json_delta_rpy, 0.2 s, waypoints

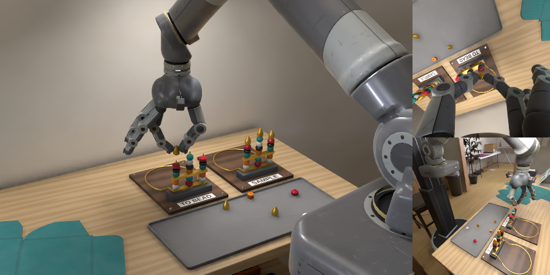R 722 -85 155, 0 0 -100, 59 81 0, 10, tips 0 -18 176, 30 111 168, 0 16 178, -30 110 168. Camera -307 724 782, 68 -60 -42, -65 -76 3

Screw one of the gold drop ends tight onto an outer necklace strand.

{"arm": {"position": {"x": 0.1, "y": 0.1, "z": -13.2}, "rotation": {"roll": 0.2, "pitch": 0.3, "yaw": -0.8}, "grip": 0.00, "thumb": {"thumb_x": 0.0, "thumb_y": 3.4, "thumb_z": -1.4}, "index": {"index_x": 0.0, "index_y": -0.1, "index_z": 0.1}, "middle": {"middle_x": 0.0, "middle_y": -4.6, "middle_z": -1.5}, "ring": {"ring_x": 0.0, "ring_y": -0.4, "ring_z": 0.2}}}
